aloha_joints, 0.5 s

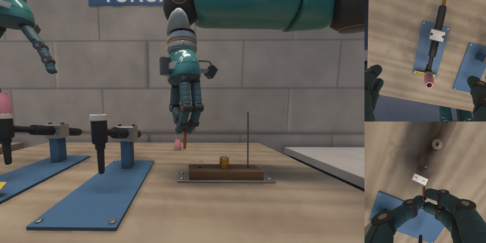R joints 119 51 -73 100 -80 94 58, 485 -62 125, 1 -1 -100, -95 -32 0, 0, tips 0 -9 145, 12 8 147, -12 4 146. L joints 127 70 -76 68 -77 109 -61, 582 314 258, 0 0 -100, 0 -100 0, 126, tips 0 75 145, 12 -74 147, -12 -74 147. Torso joints 391. Base. Camera 187 -14 161, 98 -15 -9, -15 -99 0
[2.224, 1.227, -1.322, 1.188, -1.339, 1.899, -1.070, 1.00, 0.000, 0.075, 0.145, 0.012, -0.074, 0.147, -0.012, -0.074, 0.147, 2.068, 0.888, -1.268, 1.747, -1.390, 1.643, 1.006, 0.00, 0.000, -0.009, 0.145, 0.012, 0.008, 0.147, -0.012, 0.004, 0.146, 0.391, 0.000, 0.000, 0.000]

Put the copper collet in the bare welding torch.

[2.222, 1.227, -1.322, 1.189, -1.339, 1.898, -1.070, 1.00, 0.000, 0.075, 0.145, 0.012, -0.074, 0.147, -0.012, -0.074, 0.147, 2.276, 0.590, -1.218, 1.472, -1.288, 1.752, 1.103, 0.00, 0.000, -0.007, 0.145, 0.012, 0.005, 0.146, -0.012, 0.003, 0.146, 0.391, 0.000, 0.000, 0.000]
